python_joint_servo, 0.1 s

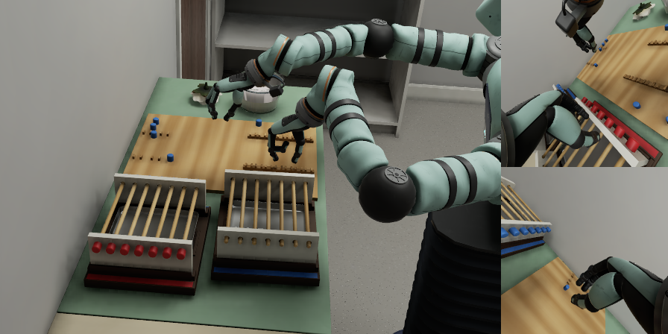R joints 104 22 -71 57 74 -71 74, 703 58 158, 22 5 -97, 95 20 22, 14, tips 13 26 105, 20 53 105, 6 53 105. L joints 85 67 -54 116 101 -106 102, 528 179 150, -6 0 -100, -100 -3 6, 16, tips 13 -19 105, 13 -58 105, 5 -36 62. Torso joints 195. Base. Camera 337 1357 890, 18 -82 -54, -97 -25 4
right.servo_j([1.821, 0.381, -1.244, 0.987, 1.285, -1.234, 1.283])
right.gripper.move(0.014)
right.move_thumb(0.013, 0.026, 0.105)
right.move_index(0.020, 0.053, 0.105)
right.move_middle(0.006, 0.053, 0.105)
left.servo_j([1.489, 1.169, -0.951, 2.025, 1.757, -1.857, 1.778])
left.gripper.move(0.016)
left.move_thumb(0.013, -0.019, 0.105)
left.move_index(0.013, -0.058, 0.105)
left.move_middle(0.005, -0.036, 0.062)
torso.move(0.195)
base.move(0.000, 0.000, 0.000)

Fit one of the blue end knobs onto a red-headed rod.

right.servo_j([1.820, 0.378, -1.245, 0.986, 1.283, -1.232, 1.284])
left.servo_j([1.473, 1.082, -0.981, 2.089, 1.685, -1.872, 1.875])
left.gripper.move(0.011)
left.move_thumb(0.013, -0.024, 0.104)
left.move_index(0.013, -0.053, 0.104)
left.move_middle(0.005, -0.036, 0.063)
